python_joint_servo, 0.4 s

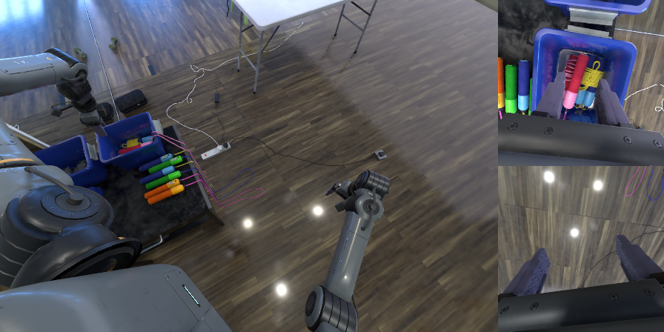R joints 29 -7 -13 69 0 -99 15, 579 -107 169, 0 0 -100, 0 100 0, 94. L joints 29 102 -74 69 -62 14 41, 115 807 252, -24 10 -97, 38 92 0, 43. Torso joints 541. Base. Head 43 66. Camera 203 41 901, 30 28 -91, 68 -73 0
right.servo_j([0.505, -0.125, -0.221, 1.201, -0.002, -1.720, 0.255])
right.gripper.move(0.094)
left.servo_j([0.514, 1.777, -1.293, 1.199, -1.082, 0.236, 0.723])
left.gripper.move(0.043)
torso.move(0.541)
base.move(0.000, 0.000, 0.000)
head.move(0.752, 1.152)

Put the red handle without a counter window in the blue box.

finish()
